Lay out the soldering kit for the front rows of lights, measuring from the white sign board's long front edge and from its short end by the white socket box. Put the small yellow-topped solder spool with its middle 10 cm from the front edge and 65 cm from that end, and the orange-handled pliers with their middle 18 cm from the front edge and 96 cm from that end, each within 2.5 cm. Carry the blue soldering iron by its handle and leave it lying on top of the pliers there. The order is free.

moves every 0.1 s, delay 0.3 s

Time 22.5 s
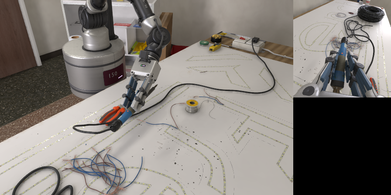C534 R478613410464557426413508549025e463519505

R477512544502502503500
R481524537502501503500
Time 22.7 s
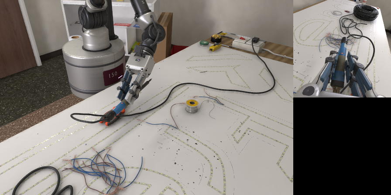C534 R472613421462557427413505550025e461513511

R488536522
R496541508501501501500
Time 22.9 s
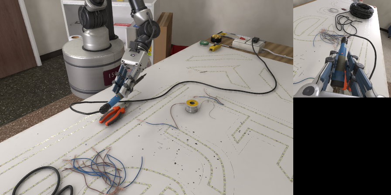C534 R467613431460558429414503550025e460511514

R500536501
R500527500
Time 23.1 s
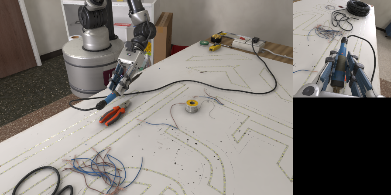C534 R463619438459558429414500551025e462513513

R500518500
R500511500
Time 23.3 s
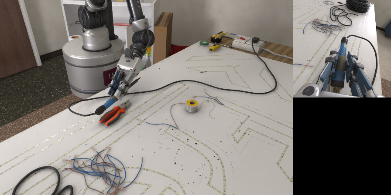C534 R463629439458558430414500551025e467518509

R500505500
hold
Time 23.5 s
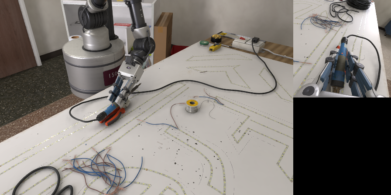C534 R462634439458558430414500551025e469521506

hold
R500500500500500500521
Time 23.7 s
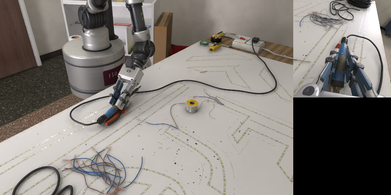C534 R463636439458558430414500551025e469522506

hold
hold
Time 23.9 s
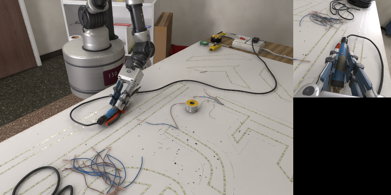C534 R463636439458558430414500551025e469522506

hold
hold
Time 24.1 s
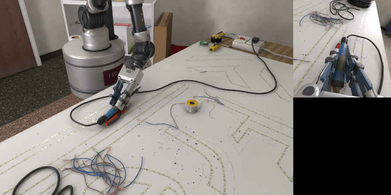C534 R463636439458558430414500551030e469522506

hold
R500499500
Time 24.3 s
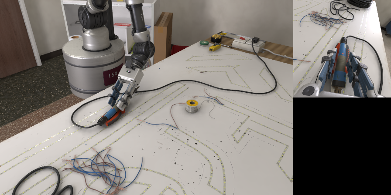C534 R463636439458558430414500551045e469522506

R500495500
R500489500
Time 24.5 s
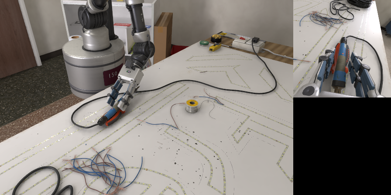C534 R463636439458558430414500551046e469522506

R501477500
R504469501500499500505
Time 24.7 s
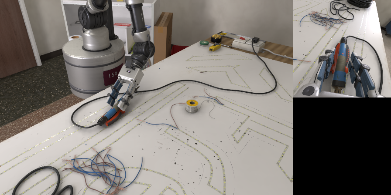C534 R463635439458558430414500551046e469522506

R521474503500495500500
R539484504500490500510
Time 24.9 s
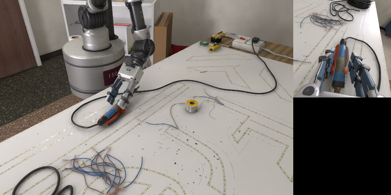C534 R463631439458558430414500551046e467519508

R550493505500487500500
R552499506500486500507
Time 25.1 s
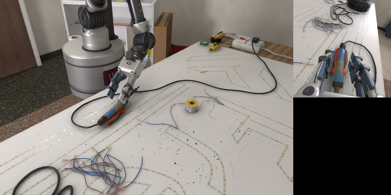C534 R466624439461558429413500548051e465515512

R554501507500486500500
R554502507501486500507
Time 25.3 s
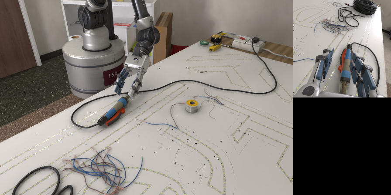C534 R477622440467558425408500540056e467514516

R554502506501486499500
R553502506500486499507
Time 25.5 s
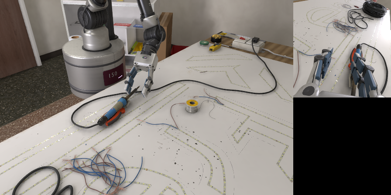C534 R488623442475558422405500530062e471515518

R554502507500485500500
R554501507500485500507
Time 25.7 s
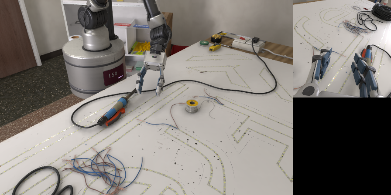C534 R500623443483559421402500520067e474517520

R550501506501486499500
R547501506501488499504
